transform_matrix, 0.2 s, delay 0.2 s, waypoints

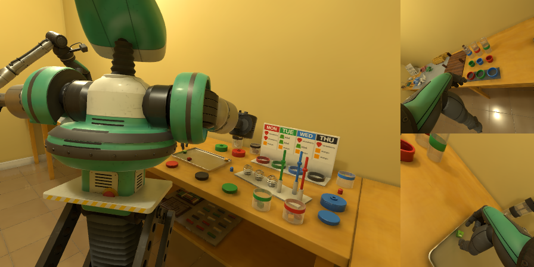R 556 -70 49, 0 -1 -100, 99 -17 0, 21, tips 15 22 125, 15 72 126, 6 44 74, -10 40 66, -22 39 60. L 378 382 340, 0 0 -100, -100 0 0, 96, tips 15 12 123, 21 -106 124, 4 -106 125, -13 -107 122, -28 -104 102. Base. Camera -507 -305 408, 96 14 -25, 15 -99 5
right matrix: 0.166 0.986 -0.002 0.556 0.986 -0.166 -0.008 -0.070 -0.008 -0.001 -1.000 0.049; gripper: 0.021; thumb: 0.015 0.022 0.125; index: 0.015 0.072 0.126; middle: 0.006 0.044 0.074; ring: -0.010 0.040 0.066; little: -0.022 0.039 0.060
left matrix: -0.001 -1.000 0.000 0.378 -1.000 0.001 0.000 0.382 0.000 0.000 -1.000 0.340; gripper: 0.096; thumb: 0.015 0.012 0.123; index: 0.021 -0.106 0.124; middle: 0.004 -0.106 0.125; ring: -0.013 -0.107 0.122; little: -0.028 -0.104 0.102
base: 0.000 0.000 0.000

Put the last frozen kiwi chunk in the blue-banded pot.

right matrix: 0.197 0.980 0.001 0.555 0.980 -0.197 -0.001 -0.073 -0.001 0.002 -1.000 0.023; gripper: 0.015; thumb: 0.015 0.026 0.124; index: 0.015 0.067 0.126; middle: 0.006 0.044 0.075; ring: -0.009 0.040 0.066; little: -0.021 0.039 0.059
left matrix: 0.000 -1.000 0.001 0.378 -1.000 0.000 0.000 0.382 0.000 -0.001 -1.000 0.340
base: 0.000 -0.001 0.000
